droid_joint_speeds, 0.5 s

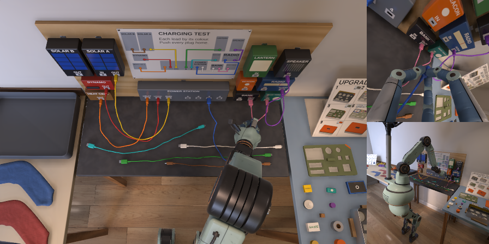R joints 19 31 122 1 -39 64, 558 -215 926, 79 -31 -53, -9 -91 41, 6, tips 0 -14 147, 4 2 142, -12 8 147. Torso joints 263. Base. Camera 178 31 1877, 35 2 -94, 9 -100 1

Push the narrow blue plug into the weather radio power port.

[0.25, 0.23, -0.67, -1.28, 0.23, 0.78, 1.00, 0.000, 0.000, 0.000, 0.003, 0.003, 0.001, 0.000, 0.000, 0.000, 0.000, 0.000, 0.000, 0.000]
